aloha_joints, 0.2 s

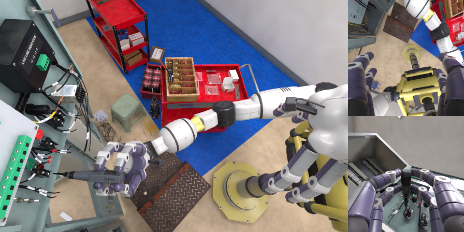R joints 73 -8 -58 40 36 58 58, 934 190 1429, 16 47 87, 9 -88 46, 23, tips 29 -24 234, 29 25 234, -29 25 234, -29 -25 234. L joints 157 15 -111 79 -27 105 -44, 463 69 1502, 0 0 -100, -25 -97 0, 202, tips 29 117 235, 29 -117 235, -29 -117 235, -29 117 235. Torso joints 612. Camera 783 250 1960, -1 -46 -89, -99 -12 7
[2.746, 0.253, -1.931, 1.374, -0.474, 1.824, -0.769, 1.00, 0.029, 0.117, 0.235, 0.029, -0.117, 0.235, -0.029, -0.117, 0.235, -0.029, 0.117, 0.235, 1.272, -0.145, -1.012, 0.695, 0.623, 1.009, 1.016, 0.11, 0.029, -0.024, 0.234, 0.029, 0.025, 0.234, -0.029, 0.025, 0.234, -0.029, -0.025, 0.234, 0.612]

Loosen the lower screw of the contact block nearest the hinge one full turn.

[2.747, 0.252, -1.931, 1.373, -0.474, 1.826, -0.768, 1.00, 0.029, 0.117, 0.235, 0.029, -0.117, 0.235, -0.029, -0.117, 0.235, -0.029, 0.117, 0.235, 1.332, -0.019, -1.120, 0.803, 0.546, 0.891, 1.099, 0.04, 0.029, -0.001, 0.224, 0.030, -0.006, 0.221, -0.028, -0.006, 0.221, -0.028, 0.007, 0.220, 0.612]
